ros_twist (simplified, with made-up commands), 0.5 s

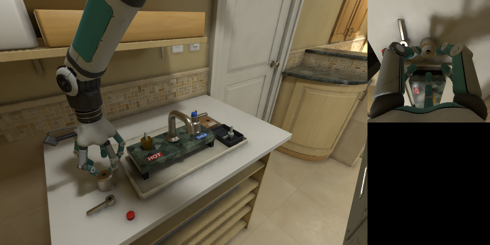R 662 226 93, 0 0 -100, 47 -89 0, 60, tips 0 -38 147, 36 -12 147, 23 31 147, -23 31 147, -36 -12 147. Base. Camera 205 346 469, 61 -61 -51, -71 -71 0

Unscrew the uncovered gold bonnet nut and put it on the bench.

twist: {linear: {x: -0.024, y: -0.156, z: 0.139}, angular: {x: -0.01, y: 0.00, z: 0.13}}
gripper: {position: 0.061}
thumb: {thumb_x: 0.000, thumb_y: 0.000, thumb_z: 0.000}
index: {index_x: 0.000, index_y: 0.000, index_z: 0.000}
middle: {middle_x: 0.000, middle_y: 0.000, middle_z: 0.000}
ring: {ring_x: 0.000, ring_y: 0.000, ring_z: 0.000}
little: {little_x: 0.000, little_y: 0.000, little_z: 0.000}
cmd_vel: {linear: {x: 0.000, y: 0.000}, angular: {z: 0.000}}
